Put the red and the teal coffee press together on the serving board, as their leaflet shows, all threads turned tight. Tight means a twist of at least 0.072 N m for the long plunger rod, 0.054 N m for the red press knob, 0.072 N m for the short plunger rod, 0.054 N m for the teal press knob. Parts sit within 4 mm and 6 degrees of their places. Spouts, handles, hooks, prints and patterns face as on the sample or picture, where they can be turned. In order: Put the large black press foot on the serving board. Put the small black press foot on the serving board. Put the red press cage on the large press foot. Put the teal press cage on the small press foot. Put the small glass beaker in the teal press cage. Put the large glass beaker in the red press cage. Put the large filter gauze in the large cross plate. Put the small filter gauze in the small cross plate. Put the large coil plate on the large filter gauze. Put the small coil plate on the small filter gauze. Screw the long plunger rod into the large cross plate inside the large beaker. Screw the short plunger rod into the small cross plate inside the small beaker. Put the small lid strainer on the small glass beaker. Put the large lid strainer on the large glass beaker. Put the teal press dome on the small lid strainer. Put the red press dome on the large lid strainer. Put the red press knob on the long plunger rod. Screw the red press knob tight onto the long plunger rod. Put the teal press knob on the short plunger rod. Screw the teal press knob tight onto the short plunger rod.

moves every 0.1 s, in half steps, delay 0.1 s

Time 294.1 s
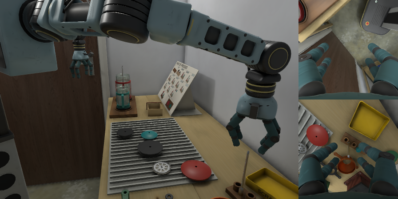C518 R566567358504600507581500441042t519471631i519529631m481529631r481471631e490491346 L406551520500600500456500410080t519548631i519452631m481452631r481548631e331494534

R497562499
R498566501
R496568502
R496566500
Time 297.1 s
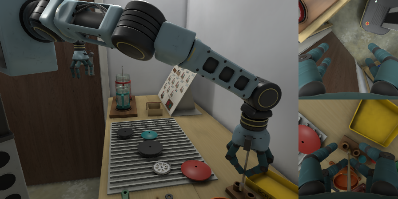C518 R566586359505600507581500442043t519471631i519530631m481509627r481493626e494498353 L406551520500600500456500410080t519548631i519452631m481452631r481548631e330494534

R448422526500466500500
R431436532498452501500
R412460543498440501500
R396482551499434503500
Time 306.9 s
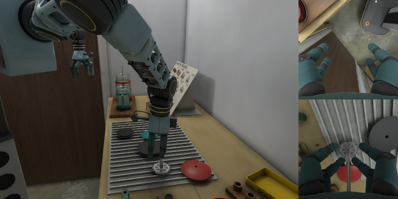C518 R506590383492600500499500600043t519471631i519530631m481515632r481485632e478485335 L406551520500600500456500410080t519548631i519452631m481452631r481548631e331494534

R510504481500356500500e504500503
R513502482500356500500e500502500
R516502487498354501500e504500503
R518504491498354501500e504502503
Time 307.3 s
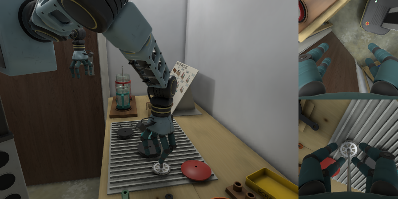C518 R508590380495600494424500565043t519471631i519530631m481515632r481485632e478485335 L406551520500600500456500410080t519548631i519452631m481452631r481548631e331494534

R520504494498354501500
R520502499500356500500
R520502503499356498500
R517504507499354498500
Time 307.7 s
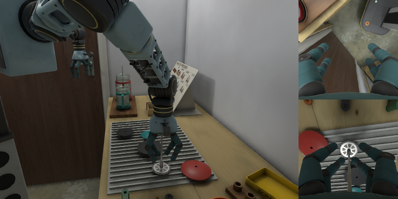C518 R511590379501600493401500485043t519471631i519530631m481515632r481485632e479484335 L406551520500600500456500410080t519548631i519452631m481452631r481548631e331494534

R515504510499354498500
R510504515499354498500
R507502517499356498500e504500503
R503504519500356500500e504502503
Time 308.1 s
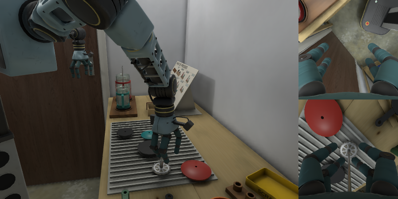C518 R514590381507600496448500415043t519471631i519530631m481515632r481485632e480483336 L406551520500600500456500410080t519548631i519452631m481452631r481548631e331494534

R501504520502354499500e500504500
R497504520502354499500
R491504516502354499500
R485504515502354499500
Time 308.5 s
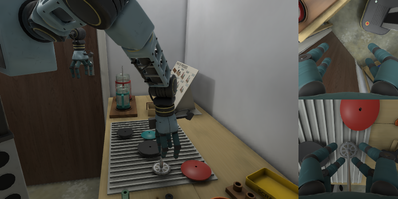C518 R515590385507600502531500405043t519471631i519530631m481515632r481485632e480483336 L406552520500600500456500410080t519548631i519452631m481452631r481548631e331494534

R483504511502354499500
R481504510502356499500
R480504504502356499500
R478504501503354501500e504500503
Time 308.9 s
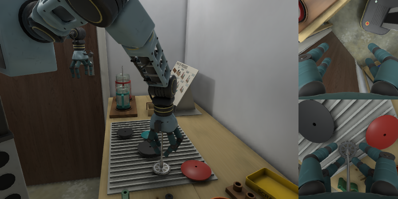C518 R512590387503600507592500461043t519471631i519530631m481515632r481485632e480482337 L406551520500600500456500410080t519548631i519452631m481452631r481548631e331494534

R478504496501354502500e503504501
R480504493501362502500e503502501
R486504494501402502500e504504503
Re499504498
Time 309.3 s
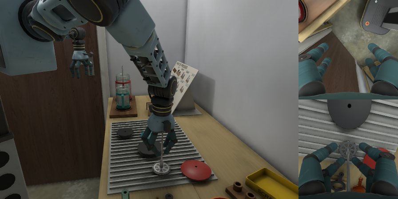C518 R508590387497600507590500544043t519471631i519530631m481515632r481485632e481482337 L406551520500600500456500410080t519548631i519452631m481452631r481548631e331493534

hold
hold
hold
hold
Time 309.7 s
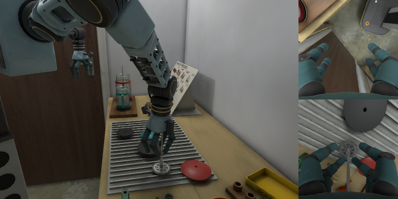C518 R508590387495600506578500563043t519471631i519530631m481515632r481485632e480482337 L406551520500600500456500410080t519548631i519452631m481452631r481548631e331494534

Rm500485494r500515494
hold
Rm500486494r500514494
Rm500486493r500514493
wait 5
R503504501503536501500
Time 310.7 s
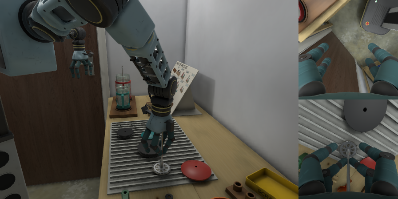C518 R508590387495600506578500563043t519471631i519530631m481508629r481491629e480482337 L406551520500600500456500410080t519548631i519452631m481452631r481548631e331494534

R509502504502572499500
R512502505500598500500
R514504504501608502500
R514504501503610501500
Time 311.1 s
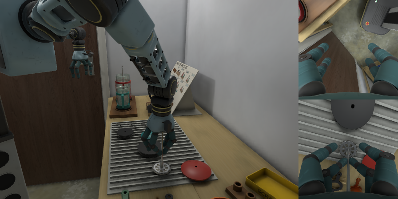C518 R509590387497600507594500534043t519471631i519530631m481508629r481491629e480482337 L406551520500600500456500410080t519548631i519452631m481452631r481548631e331494534

R515502499502610499500
R515502494502610499500
R514504492502610499500
R513504491502612499500
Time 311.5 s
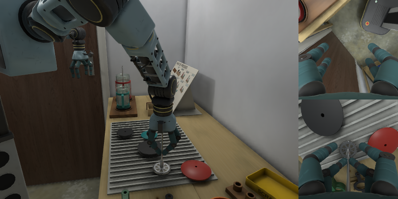C518 R512590387502600507595500470043t519471631i519530631m481508629r481491629e480482337 L406551520500600500456500410080t519548631i519452631m481452631r481548631e331494534

R512502489502612499500e499506498
R510502485502612499500e494508494
R508502485502610499500
R505502484502610499500
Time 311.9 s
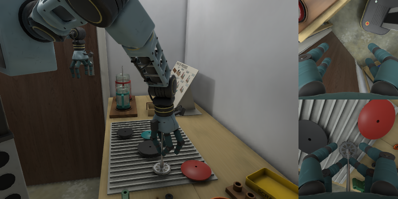C518 R514590386507600504556500417043t519471631i519530631m481508629r481491629e480483337 L406551520500600500456500410080t519548631i519452631m481452631r481548631e331494534

R502504483500610500500
R499504482500610500500
R495502482500612500500
R493502483499612498500
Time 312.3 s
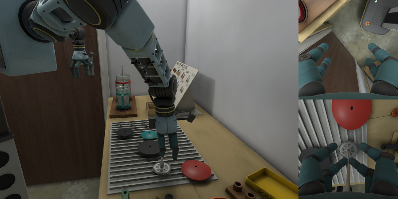C518 R515590383508600500494500400043t519471631i519530631m481508629r481491629e480483336 L406551520500600500456500410080t519548631i519452631m481452631r481548631e331494534

R491502484499610498500
R490502485499610498500e499508498
R486502487499610498500e494510494
R484502488499612498500e499506498
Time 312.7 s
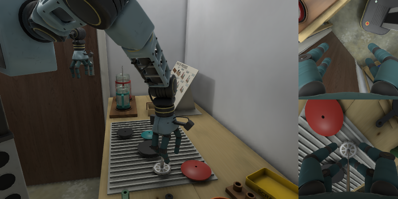C518 R514590380506600495434500425043t519471631i519530631m481508629r481491629e480483336 L406551520500600500456500410080t519548631i519452631m481452631r481548631e331494534

R484502491499612498500e499504498
R483502493500612500500e500504500
R483502498500610500500
R482502501500610500500
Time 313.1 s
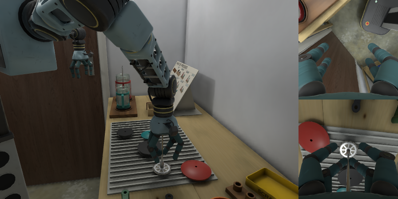C518 R511590379502600492402500481043t519471631i519530631m481508629r481492629e479484335 L406551520500600500456500410080t519548631i519452631m481452631r481548631e331494534

R481502503498610501500
R482502505498610501500
R483502507498612501500
R485502510498612501500
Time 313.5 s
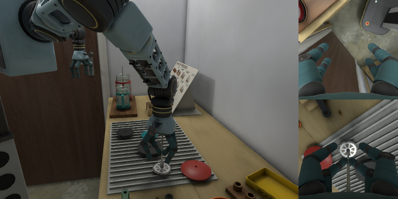C518 R508590379496600493411500545043t519471631i519530631m481508629r481492629e479484335 L406551520500600500456500410080t519548631i519452631m481452631r481548631e331494534

R488502511498612501500e498510496
R489502513498610501500
R491504514498610501500
R494504514500610500500
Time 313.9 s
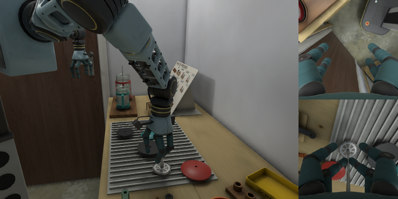C518 R506590381493600497457500590043t519471631i519530631m481508629r481492629e478485335 L406551520500600500456500410080t519548631i519452631m481452631r481548631e331494534

R497502515500604500500
R498502510501574502500
R498502505499540503500
hold
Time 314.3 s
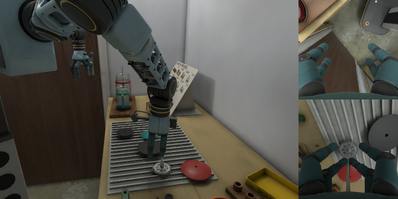C518 R506590384493600501515500599043t519471631i519530631m481508629r481492629e478485335 L406551520500600500456500410080t519548631i519452631m481452631r481548631e331494534

hold
hold
hold
Rm500507499r500494499
Rm500506499
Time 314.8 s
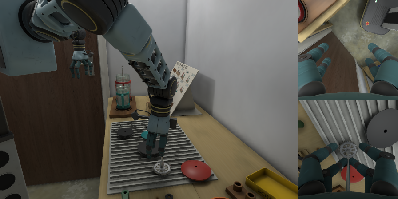C518 R506590384492600501522500598043t519471631i519530631m481508629r481491629e478485335 L406551520500600500456500410080t519548631i519452631m481452631r481548631e331494534

Rm500506499r500494499
Rm500506501r500493501
Rm500503502r500497502
Rm500501502r500499502
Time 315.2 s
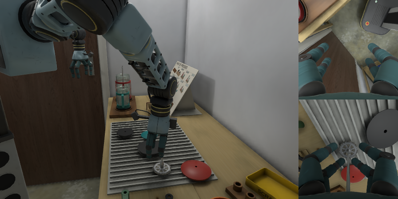C518 R506590384492600501522500598043t519471631i519530631m481515629r481484629e478485335 L406551520500600500456500410080t519548631i519452631m481452631r481548631e331494534

hold
Rm500499501r500501501
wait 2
R498504492500452500500
R499504485500404500500
R500502479500370500500e500502500
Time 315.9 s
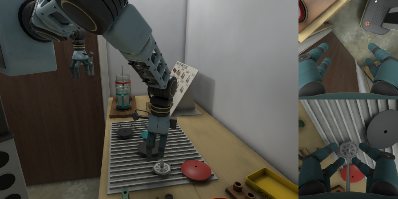C518 R506590384492600501516500599043t519471631i519530631m481515631r481484631e478485335 L406551520500600500456500410080t519548631i519452631m481452631r481548631e331494534

R505502479499358503500
R509502479498356501500
R513502482498354501500
R516504487498354501500
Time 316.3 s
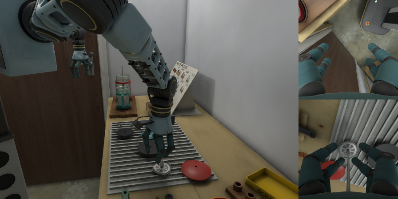C518 R507590380494600495440500580043t519471631i519530631m481515631r481484631e478485335 L406551520500600500456500410080t519548631i519452631m481452631r481548631e331494534

R518504491498354501500
R518502495500356500500e505502504
R520502499500356500500e504500503
R520502503499354498500e500502500
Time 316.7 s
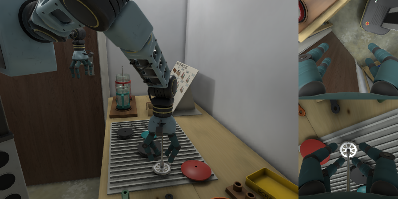C518 R510590379499600492400500506043t519471631i519530631m481515631r481484631e479484336 L406551520500600500456500410080t519548631i519452631m481452631r481548631e331494534

R518504508499354498500
R514502513499354498500
R510502515499356498500
R508502519499354498500
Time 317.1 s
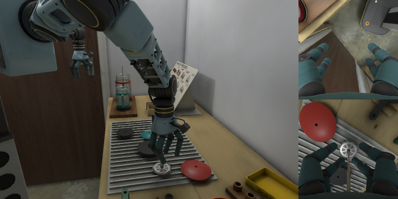C518 R514590380506600495430500428043t519471631i519530631m481515631r481484631e479484336 L406551520500600500456500410080t519548631i519452631m481452631r481548631e331494534

R503502519499354498500
R499504519500354500500
R495502521500356500500e504504503
R490502519502356499500
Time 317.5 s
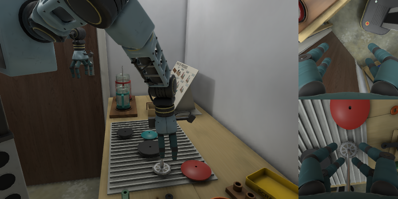C518 R515590384508600501510500400043t519471631i519530631m481515631r481484631e480483337 L406551520500600500456500410080t519548631i519452631m481452631r481548631e331494534

R486502517502354499500
R483504514502354499500
R481504510502354499500
R478502505502356499500
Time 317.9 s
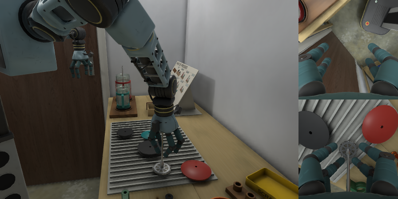C518 R513590387504600506582500443043t519471631i519530631m481515631r481484631e480482337 L406551520500600500456500410080t519548631i519452631m481452631r481548631e331494534

R478502501500356500500e499502498
R478504496501356502500
R478504493501362502500
R486502494501402502500
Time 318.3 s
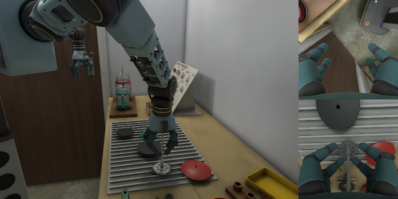C518 R509590387498600507597500524043t519471631i519530631m481515631r481484631e480482337 L406551520500600500456500410080t519548631i519452631m481452631r481548631e331494534

R492502498501448502500
hold
hold
hold
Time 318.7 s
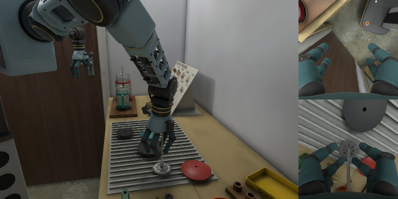C518 R508590387495600506578500562043t519471631i519530631m481515631r481484631e481482337 L406551520500600500456500410080t519548631i519452631m481452631r481548631e331494534

hold
Rm500485494r500514494
Rr500515494
Rm500486494r500514494
Rm500486493r500514493
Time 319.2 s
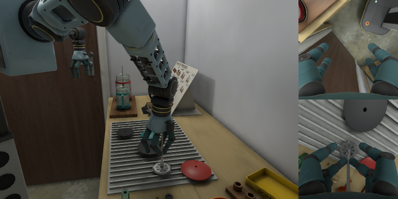C518 R508590387495600506578500563043t519471631i519530631m481509629r481491628e481482337 L406551520500600500456500410080t519548631i519452631m481452631r481548631e331494534

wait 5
R503502501500536500500
R507502505500572500500
R512502505500598500500
R514502504500608500500
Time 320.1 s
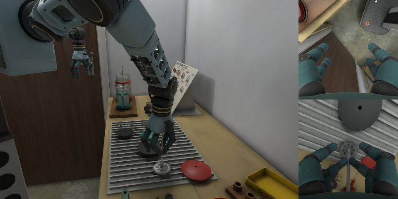C518 R508590387496600507588500548043t519471631i519530631m481508629r481492628e481482337 L406551520500600500456500410080t519548631i519452631m481452631r481548631e331494534

R514502501502610499500
R515502499502610499500e499504498
R513502495502610499500e495508496
R514502492500612500500
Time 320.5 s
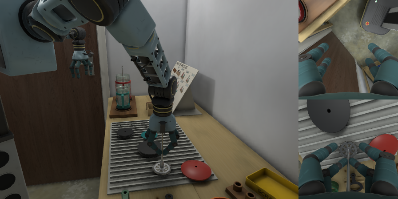C518 R511590388501600508599500486043t519471631i519530631m481508629r481492628e481482337 L406551520500600500456500410080t519548631i519452631m481452631r481548631e331494534

R513502491500612500500
R512502489500612500500
R509502486502610499500
R506502486502610499500
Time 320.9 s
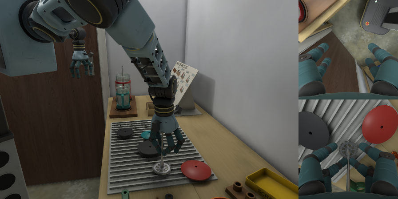C518 R514590386506600505569500428043t519471631i519530631m481508629r481492628e480483337 L406551520500600500456500410080t519548631i519452631m481452631r481548631e331494534

R505502484502610499500
R502502483500610500500
R499502482500610500500e499508498
R495502482500612500500e499508498
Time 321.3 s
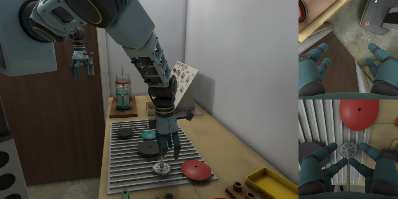C518 R515590384508600501511500401043t519471631i519530631m481508629r481492628e480483336 L406551520500600500456500410080t519548631i519452631m481452631r481548631e331494534

R493502483500612500500e499506498
R491504484499610498500e498504496
R488502486499610498500e500506500
R486502487500610500500e500504500
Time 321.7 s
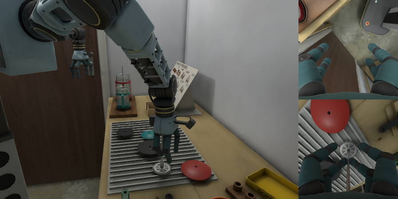C518 R514590381507600496447500415043t519471631i519530631m481508629r481492628e479483336 L406551520500600500456500410080t519548631i519452631m481452631r481548631e331494534

R485502490500612500500e499506498
R484502491500612500500
R481502494500610500500
R482502496500610500500
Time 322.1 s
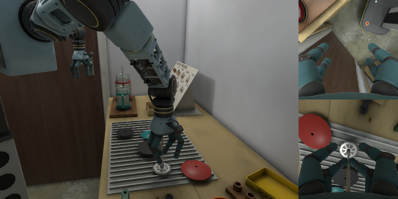C518 R512590379503600493406500465043t519471631i519530631m481508629r481492628e479484335 L406551520500600500456500410080t519548631i519452631m481452631r481548631e331494534

R482502501498610501500
R481502503498612501500
R482502505500612500500
R483502507500610500500e500508500
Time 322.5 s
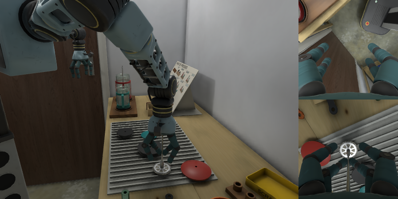C518 R509590379498600492405500530043t519471631i519530631m481508629r481492628e479484335 L406551520500600500456500410080t519548631i519452631m481452631r481548631e331494534

R485502510500610500500e500508500
R488502511498610501500e498508496
R489502513500612500500
R491502514500612500500
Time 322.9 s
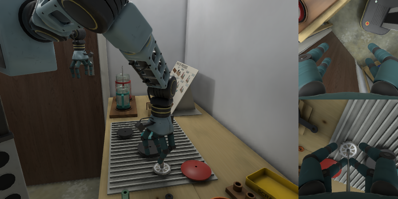C518 R507590381494600495443500582043t519471631i519530631m481508629r481492628e478485335 L406551520500600500456500410080t519548631i519452631m481452631r481548631e331494534

R494502514501612502500
R497502515501604502500
R498502510500574500500
hold
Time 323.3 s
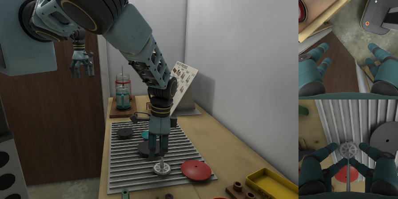C518 R506590383492600500505500600043t519471631i519530631m481508629r481492628e478485335 L406551520500600500456500410080t519548631i519452631m481452631r481548631e331494534

hold
hold
hold
Rm500504500r500496500
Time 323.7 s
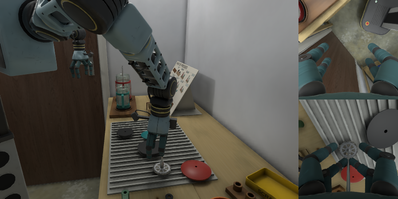C518 R506590384492600501521500598043t519471631i519530631m481508629r481492628e478485335 L406551520500600500456500410080t519548631i519452631m481452631r481548631e331494534

Rm500506499r500494499
Rm500506499r500494499
Rm500507499r500492499
Rm500504502r500496502
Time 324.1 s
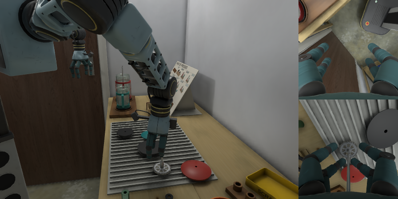C518 R506590384493600501521500598043t519471631i519530631m481514628r481486627e478485335 L406551520500600500456500410080t519548631i519452631m481452631r481548631e331494534

Rm500501503r500499503
Rm500499502r500502502
Rm500499502r500501502
Rm500499501r500501501
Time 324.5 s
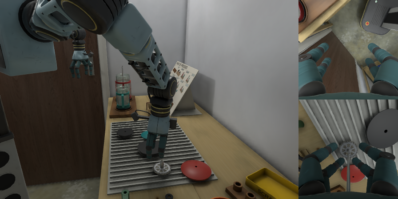C518 R506590384493600501521500598043t519471631i519530631m481516630r481484630e478485335 L406551520500600500456500410080t519548631i519452631m481452631r481548631e331494534

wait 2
R498502492501452502500
R499502485501404502500
R500504479500370500500e504500503
R503504480500360500500e504502503
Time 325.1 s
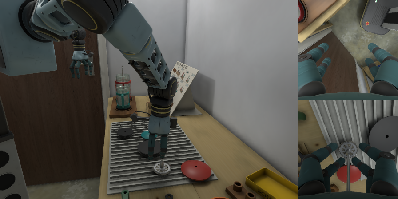C518 R506590383492600500498500600043t519471631i519530631m481515631r481485631e479485335 L406551520500600500456500410080t519548631i519452631m481452631r481548631e331494534

R508502482498356501500e504502503
R511502483498354501500e505500504
R516502487498354501500e504500503
R518502491498354501500e504500503
